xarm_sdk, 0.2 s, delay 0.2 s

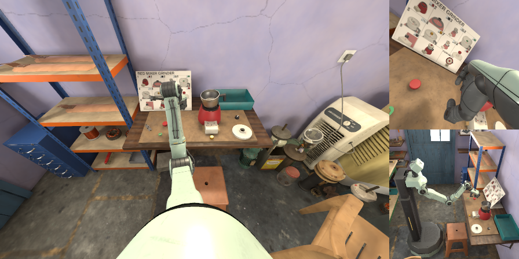R 746 100 156, 2 -1 -100, 99 -16 2, 28, tips 21 22 131, 22 85 131, 8 52 89, -14 48 80. Base. Head 0 46. Camera 110 0 665, 70 0 -72, 0 -100 0
arm.set_servo_cartesian([746.5, 99.7, 156.5, 178.7, 0.5, 80.5])
arm.set_gripper_position(205)
arm.move_thumb(21.2, 22.0, 130.7)
arm.move_index(22.4, 85.2, 130.5)
arm.move_middle(7.7, 52.5, 89.4)
arm.move_ring(-13.8, 48.0, 80.1)
base.move(0.0, 0.0, 0.0)
head.move(-0.1, 46.0)

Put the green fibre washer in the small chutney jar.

arm.set_servo_cartesian([701.4, 188.3, 99.0, 178.5, 0.2, 85.9])
arm.set_gripper_position(161)
arm.move_thumb(21.9, 27.0, 128.6)
arm.move_index(22.3, 83.1, 130.1)
arm.move_middle(7.7, 52.2, 89.4)
arm.move_ring(-13.8, 48.0, 80.0)
head.move(-0.2, 46.0)
